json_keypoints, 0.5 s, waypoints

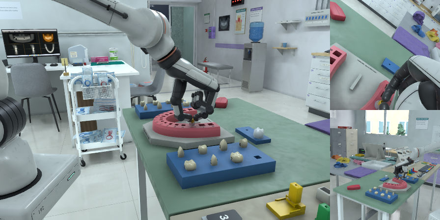R 569 138 62, -2 2 -100, 92 39 -1, 0, tips 24 52 155, 26 76 157, 9 64 89, -14 61 80, -31 59 73. Base. Camera 571 -543 301, -12 95 -28, 99 12 -2
{"arm": {"points": [571.1, 136.1, 182.0, 560.1, 134.6, 62.1, 578.5, 142.3, 61.9], "thumb": [24.3, 51.7, 154.8], "index": [26.2, 76.2, 157.3], "middle": [9.2, 63.9, 88.7], "ring": [-14.3, 61.4, 79.8], "little": [-31.2, 59.1, 72.6]}, "base": [0.0, 0.0, 0.000]}

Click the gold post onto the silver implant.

{"arm": {"points": [570.2, 135.9, 173.3, 558.6, 134.2, 53.4, 577.1, 141.9, 53.2], "thumb": [25.3, 60.2, 151.0], "index": [27.6, 68.8, 153.8], "middle": [9.2, 63.9, 88.6], "ring": [-14.6, 61.1, 79.8], "little": [-30.4, 58.6, 73.1]}, "base": [-0.3, -0.1, 0.000]}
